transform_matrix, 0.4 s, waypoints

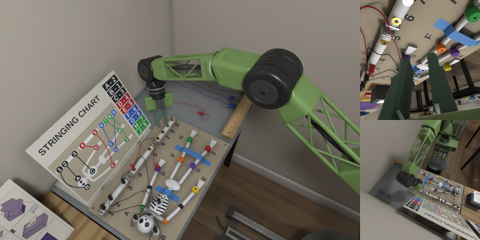R 997 -42 120, -35 39 -85, -73 -68 -1, 21. Base. Camera 647 474 979, 28 -54 -80, -89 -46 0
matrix: 0.581 -0.734 -0.353 0.997 -0.621 -0.680 0.391 -0.042 -0.527 -0.007 -0.850 0.120; gripper: 0.021
base: 0.000 0.000 0.000

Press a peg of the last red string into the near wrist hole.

matrix: 0.817 -0.560 -0.135 1.043 -0.552 -0.828 0.097 -0.143 -0.166 -0.005 -0.986 0.123
